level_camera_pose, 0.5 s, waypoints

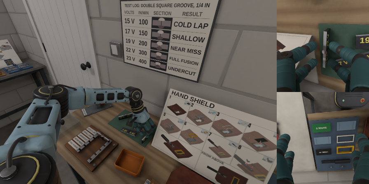R 439 295 -166, 0 100 0, -77 0 64, 112, tips 19 -66 131, 19 66 131, -19 66 131, -19 -66 131. L 40 539 453, 30 94 -18, -73 34 59, 20, tips 19 18 131, 19 -18 131, -19 -18 131, -19 18 131. Base. Head 40 33. Camera 1410, 0 55 84, 100 0 0
R610574208500600500423500564112t500500500i500500500m500500500r500500500 L510635363530594482427534559020t500500500i500500500m500500500r500500500 B500500500 E500500

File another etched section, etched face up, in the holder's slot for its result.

L510640363530594483428534560007t500493500i500507500m500507500r500493500
